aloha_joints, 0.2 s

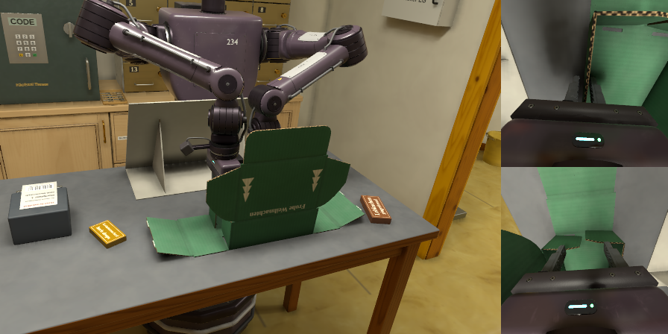R joints 109 27 -117 98 -69 14 71, 492 -114 91, 1 1 -100, -100 2 -1, 74. L joints 102 13 -118 102 -63 6 86, 420 22 26, 1 0 -100, 100 -2 1, 20. Torso joints 702. Base. Camera 1251 -422 593, -80 40 -44, 41 91 8
[1.783, 0.227, -2.057, 1.777, -1.099, 0.108, 1.504, 0.18, 1.904, 0.465, -2.044, 1.702, -1.206, 0.245, 1.231, 0.67, 0.702, 0.000, 0.000, 0.000]

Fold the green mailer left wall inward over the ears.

[1.882, 0.269, -1.990, 1.834, -1.172, 0.193, 1.494, 0.18, 1.896, 0.451, -2.069, 1.685, -1.184, 0.253, 1.226, 0.67, 0.704, 0.000, 0.000, 0.000]
